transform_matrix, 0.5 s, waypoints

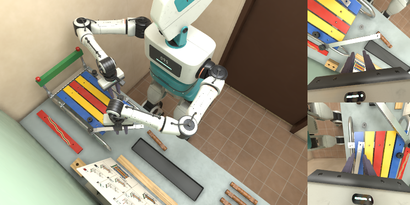R 372 -153 178, -1 0 -100, 99 -14 -1, 32. L 509 42 198, 1 0 -100, -70 71 -1, 32. Base. Camera 714 417 1255, -36 -30 -88, -66 75 2
right matrix: 0.138 0.990 -0.006 0.372 0.990 -0.138 -0.003 -0.153 -0.004 -0.006 -1.000 0.178; gripper: 0.032
left matrix: -0.715 -0.699 0.006 0.509 -0.699 0.715 -0.002 0.042 -0.003 -0.005 -1.000 0.198; gripper: 0.032
base: 0.000 0.000 0.000

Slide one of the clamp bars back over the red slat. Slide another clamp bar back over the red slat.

right matrix: 0.138 0.990 -0.003 0.373 0.990 -0.138 0.001 -0.149 0.000 -0.003 -1.000 0.159
left matrix: -0.974 0.226 0.004 0.460 0.226 0.974 -0.002 0.046 -0.004 -0.001 -1.000 0.192
